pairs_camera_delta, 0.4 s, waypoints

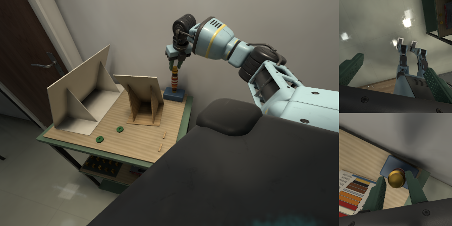R 28 -238 716, -14 43 89, 91 -30 29, 36. L -311 198 40, 0 70 71, 70 -51 50, 110. Base. Head -46 46. Camera 556, 0 -70 -71

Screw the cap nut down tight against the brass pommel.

R: position x=+1 y=+0 z=+1 rotation rx=-0.1 ry=-24.3 rz=-24.4 grip=-19 | L: position x=+0 y=+0 z=+0
